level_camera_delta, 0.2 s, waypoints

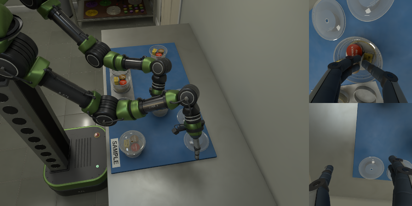R 163 837 462, 0 100 0, -36 0 93, 126, tips 0 -75 146, 12 74 147, -12 74 147. L 42 894 715, 9 97 21, -30 23 -93, 1, tips 0 11 145, 12 -7 147, -12 -8 146. Base. Camera 985, 1 78 63, 100 -2 0

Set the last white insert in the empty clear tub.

R500500500500500500500t500500500i500500500m500500500 L500497500500500500502t500500500i500499500m500499500 B500500500
